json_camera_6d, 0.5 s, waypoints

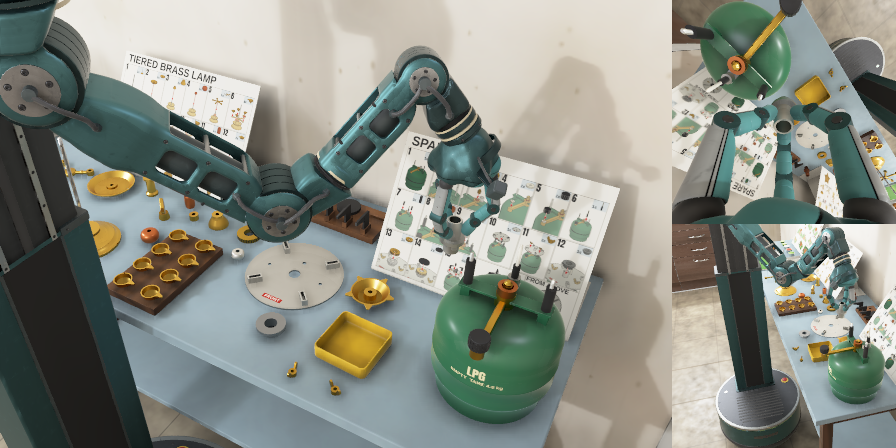R 177 1 973, -1 80 60, -98 -13 16, 19, tips 0 -18 152, 15 9 152, -15 9 153. Base. Camera 928, 0 -80 -61
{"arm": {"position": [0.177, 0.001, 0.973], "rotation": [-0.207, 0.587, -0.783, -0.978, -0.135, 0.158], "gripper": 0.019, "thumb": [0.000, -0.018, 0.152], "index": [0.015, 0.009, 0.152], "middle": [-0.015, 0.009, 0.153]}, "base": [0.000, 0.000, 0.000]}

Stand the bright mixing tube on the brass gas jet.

{"arm": {"position": [0.264, 0.033, 0.977], "rotation": [-0.225, 0.589, -0.776, -0.974, -0.143, 0.174], "gripper": 0.004, "thumb": [0.000, -0.010, 0.148], "index": [0.005, 0.003, 0.147], "middle": [-0.005, 0.003, 0.148]}, "base": [0.000, 0.000, 0.000]}
